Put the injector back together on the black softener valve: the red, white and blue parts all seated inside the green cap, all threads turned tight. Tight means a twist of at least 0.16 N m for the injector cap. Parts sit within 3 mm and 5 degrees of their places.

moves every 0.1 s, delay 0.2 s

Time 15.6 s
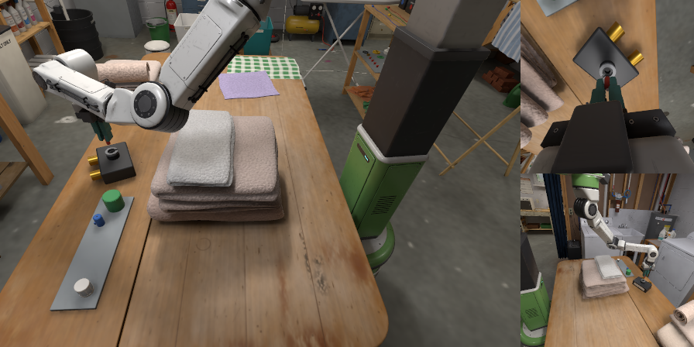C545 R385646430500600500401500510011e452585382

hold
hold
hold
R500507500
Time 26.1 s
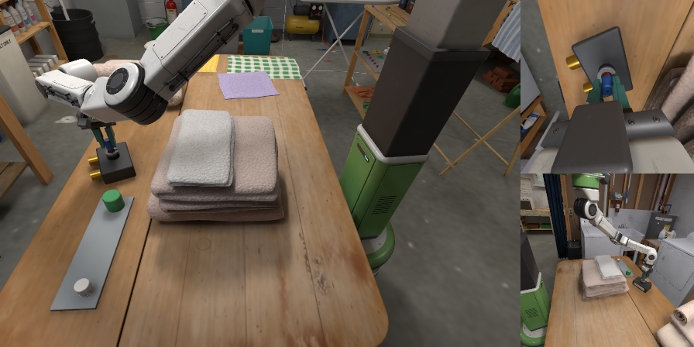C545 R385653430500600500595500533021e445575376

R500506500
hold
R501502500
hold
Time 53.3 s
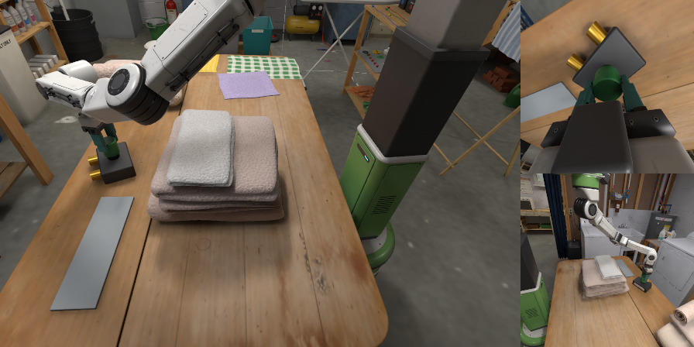C545 R385653430501600500524500597049e444575376

R500501501500527500500e499499500
R500501501500520500500e503505502
R500501501500518500500e505507502
R500501501500518500500
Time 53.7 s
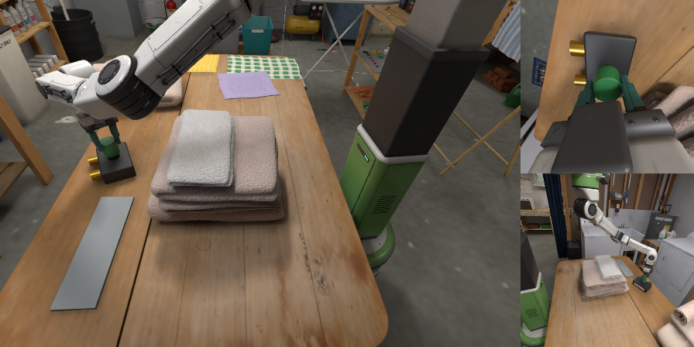C545 R385653431501600500574500567049e442572376

R500501501500520500500
R500501501500533500500e500500501
R500501501500547500500e501501501
R500501501500553500500e500500500
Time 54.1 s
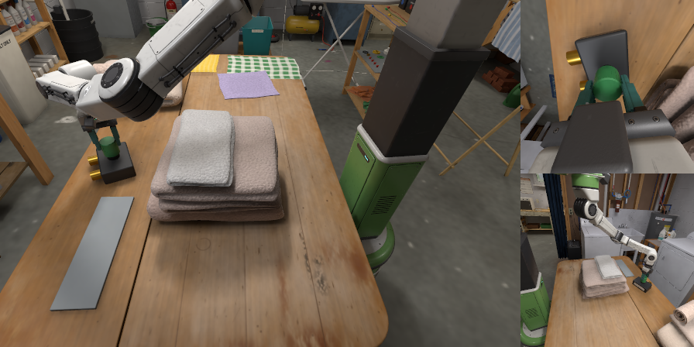C545 R385653431501600500590500544049e443572376

R500501501500555500500e501502501
R500501500500555500500e501502501
R500501500500555500500e500499500
R500501500500555500500e500500500
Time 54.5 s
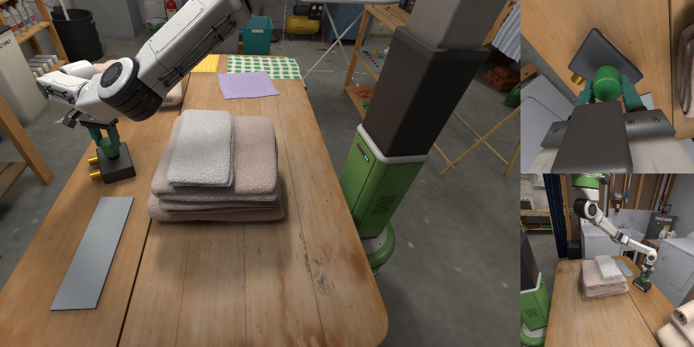C545 R385653431500600499598500482049e443573376

R500501500500555500500e500500500
R500501500500555500500e501502501
R500501500500555500500
R500501500500555500500
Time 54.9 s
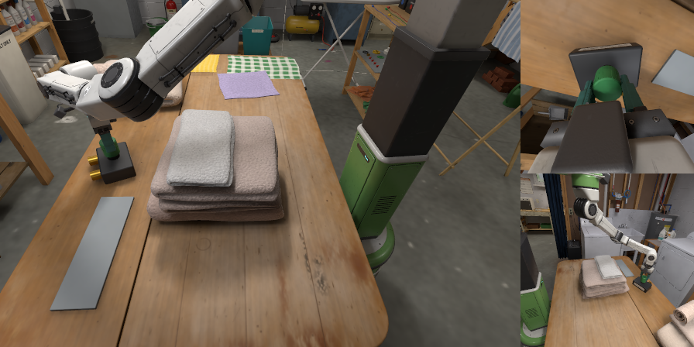C545 R385653430500600499546500411049e443572376

R500501500500553500500
R500501500500539500500
R500501500500524500500
R500501501500517500500e490485499
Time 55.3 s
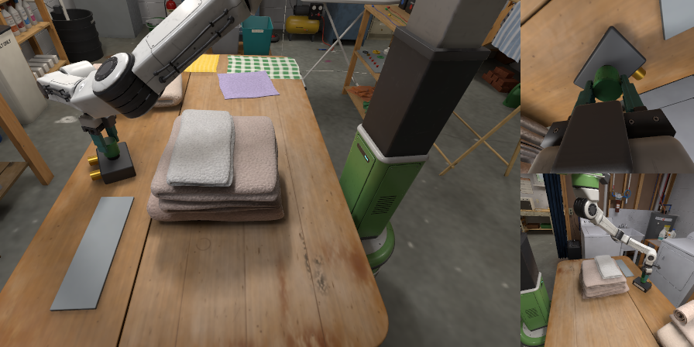C545 R385653430499600500469500405049e441569375

R501500501499514500500e477465500
R501500500499508500500e480468501
hold
hold
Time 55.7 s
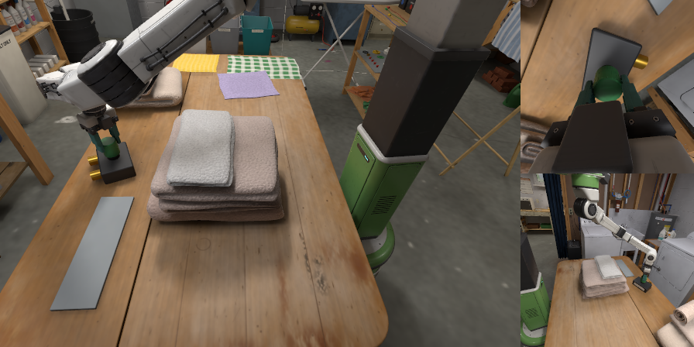C545 R385654430499600500442500418049e436561374

hold
R501500500499500500511
R500499500
hold
R500498500499497500500
R500498501500488500500e507512500
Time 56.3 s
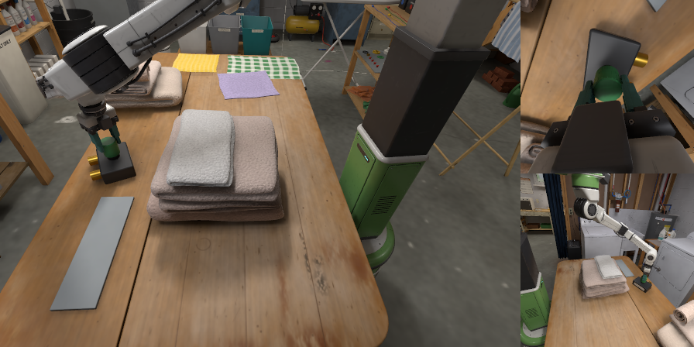C545 R385654430499600500440500420049e434558374

R499499501500475500500e515525500
R500501500500461500500e521535502
R500500500499451500500e521535506
R500500499499446500500e518528507
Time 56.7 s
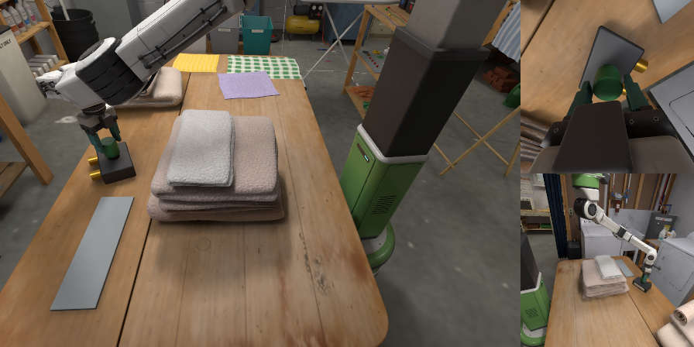C545 R385653431500600500462500407060e437563374

R500500500500445500500
R500500500500445500500
R500499500499445500500e509513506
R500500500499445500500
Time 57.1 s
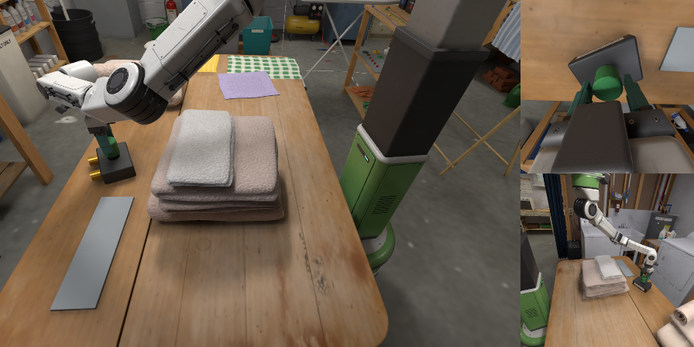C545 R385653431500600500539500408060e444575376

R501500500500445500500e506509504
R500499500500445500500
R500500500500446500500
R500500501500446500500
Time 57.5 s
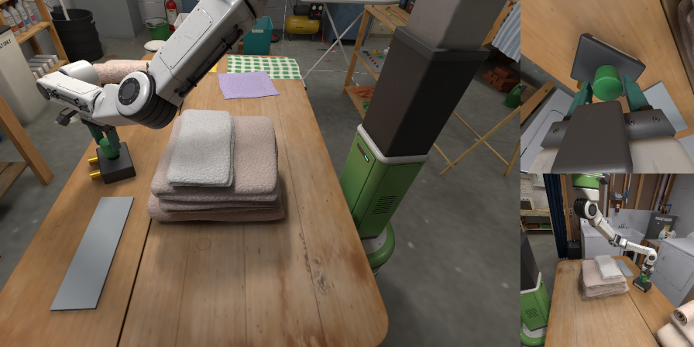C545 R385653430501600500594499465060e448580379

R501500501499445500500
R500499501499445500500e510513510
R500500500500445500500
R500500500500445500500
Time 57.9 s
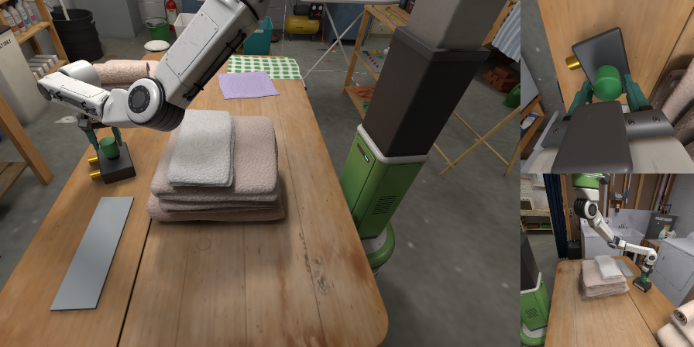C545 R385653431501600500590499543060e450584381

R500500500500445500500
R500500500500445500500
R501500500500445500500e502502502
R500499500500445500500
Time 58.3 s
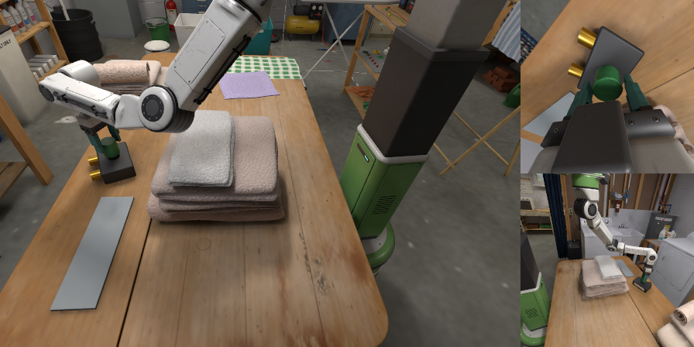C545 R385653431501600501531499595060e454588385

R500499500500445500500e499499499
R500500501500445500500
R500500500499445500500e500500500
R501500500500446500500e500500500
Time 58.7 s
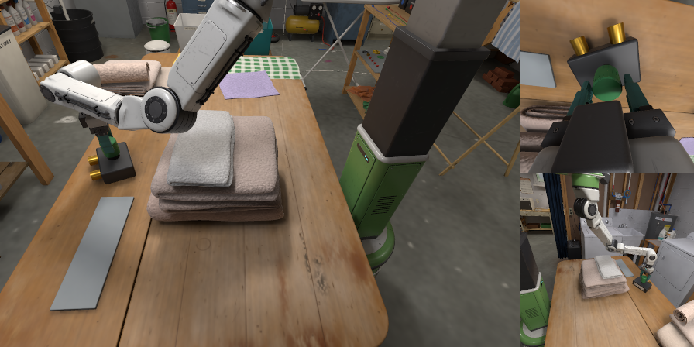C545 R385653431500600501452499588060e455589386

R500499499500446500500e499498498
R500500500500445500500e500500500
R500500500500445500500e500501500
R500500500500445500500e500501500
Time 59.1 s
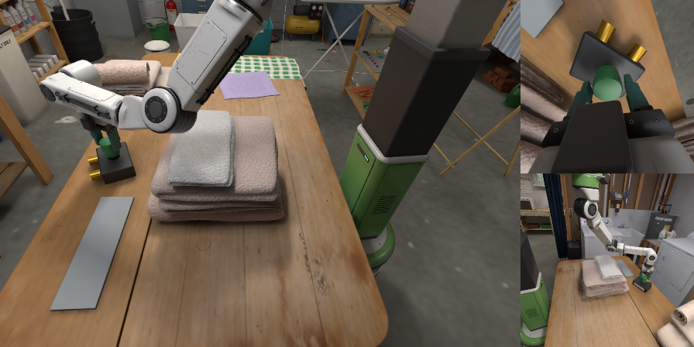C545 R385653430500600500407500537060e456589386

R500499500500445500500e501501502
R500499500500445500500
R501500501500447500500
R500500500500460500500
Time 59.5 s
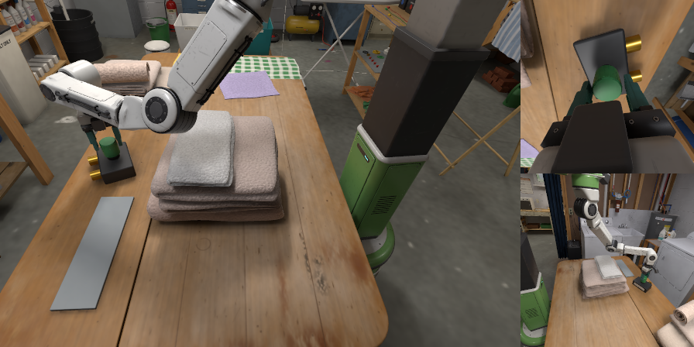C545 R385653430500600500414500449060e456590386

R500499500500473500500e506507509
R499499501500480501500e511513520
R501500500500488500500e511513520
R501501499499495500500
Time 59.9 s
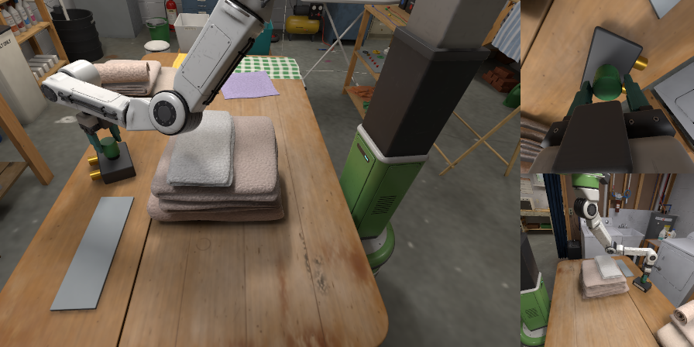C545 R385653431500600500453500412060e458593390

R500500499
hold
hold
hold
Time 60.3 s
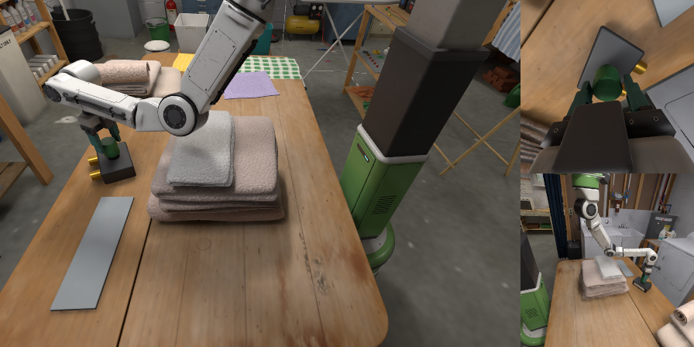C545 R385653430500600499460499408060e461596395

R500500500501501500481
hold
hold
R500500500500502500500
R500500500500512500500e495494491
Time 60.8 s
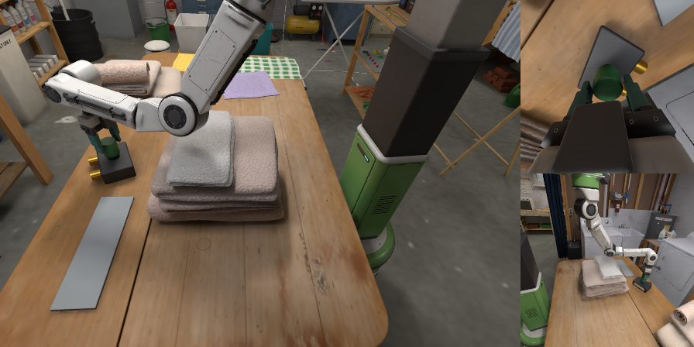C545 R385653430500600500459500409060e461596395

R500500501500525500500e488487480
R500500500500539500500e484482475
R500500500500549500500
R500500500500554500500
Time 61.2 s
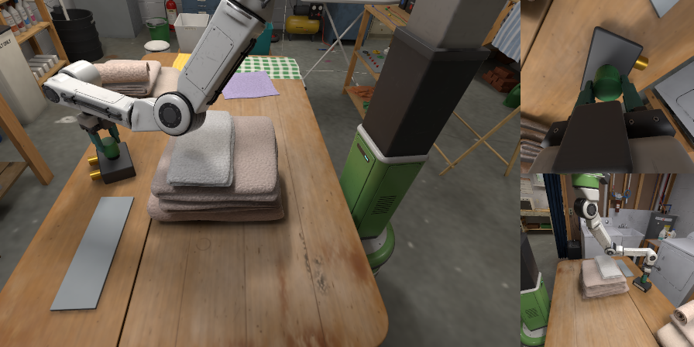C545 R385653431500600500443500418049e459593391

R500500500500555500500
R500500500500555500500
R500500500500555500500
R500500500500555500500
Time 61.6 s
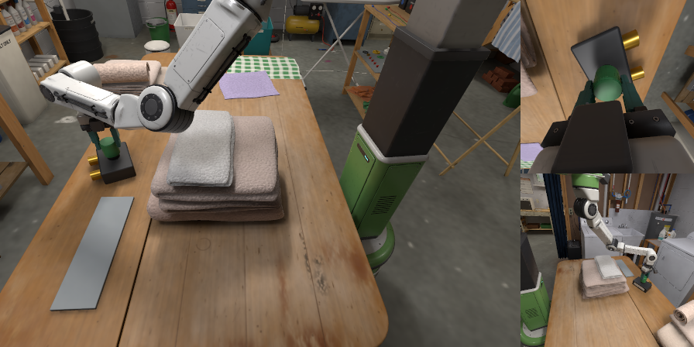C545 R385654431500600500402500479049e454587384

R500500500500555500500
R500500500500555500500
R500500500500555500500e494493496
R500500500500555500500
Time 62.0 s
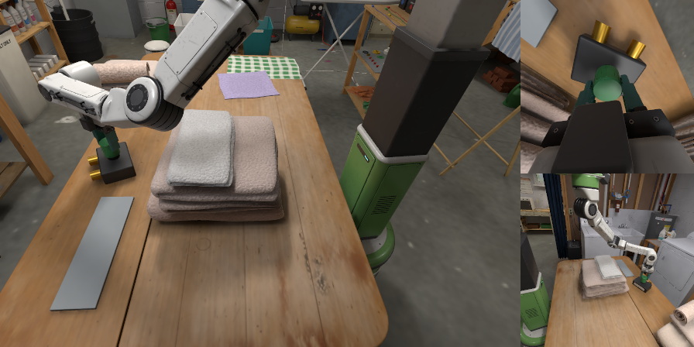C545 R385654431500600501412500548049e450582380

R500500500500555500500
R500500500500555500500
R500500500500555500500
R500500500500555500500
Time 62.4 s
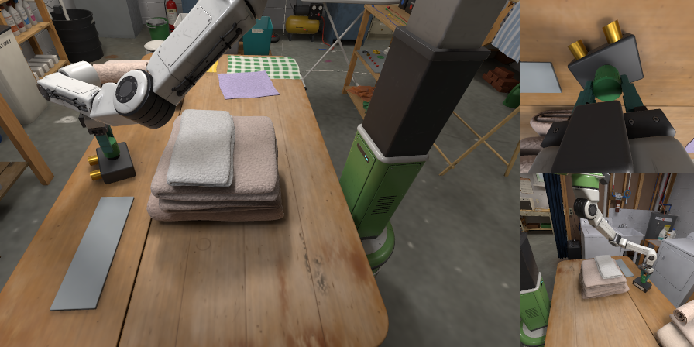C545 R385654430501600500484500599049e446578378

R500500500500555500500
R500500500500555500500e498496499
R500500500500555500500e501500500
R500500501500555500500e502502501
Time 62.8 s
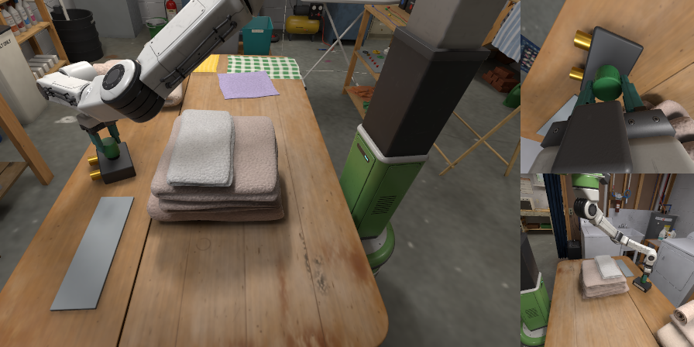C545 R385654430501600500560500580049e443573376

R500500501500555500500e500501500
R500500501501555500500
R500500501501555500500e499498499
R500501500500555500500e503503501
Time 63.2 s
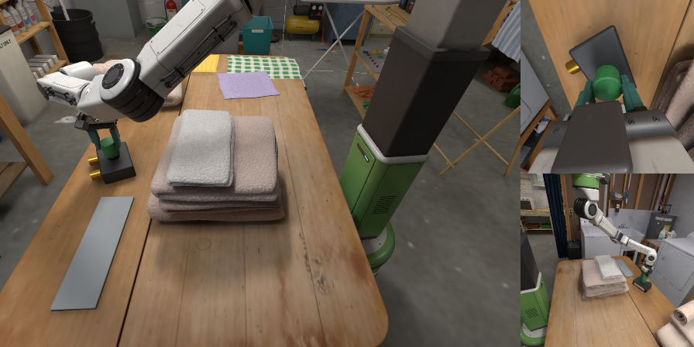C545 R385654430500600499598500522049e443573376

R500500501500552500500
R500500501500540500500e501501500
R500500501500527500500e504505501
R500500500500520500500
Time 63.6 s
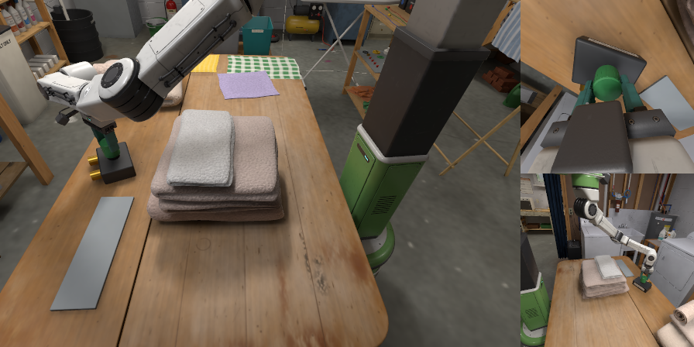C545 R385654430500600500578500438049e443572376

R500500500500518500500
R500500500500517500500
R500500501500520500500e500499500
R500500501500530500500e503504501
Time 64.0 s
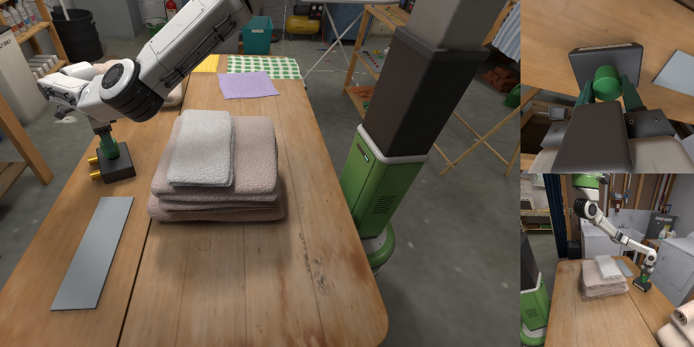C545 R385654430500600500552500415049e443573376

R500500501500539500500
R500500500500540500500
R500500500500537500500
R500500500500531500500
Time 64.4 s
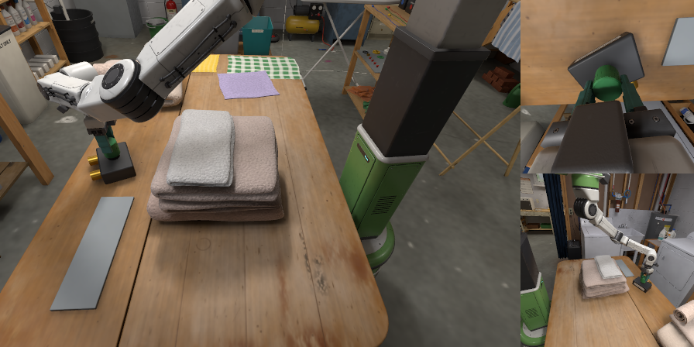C545 R385654430500600500513500401049e443573376

R500500500500525500500
R500500500500519500500
R500500500500514500500
R500500500500508500500
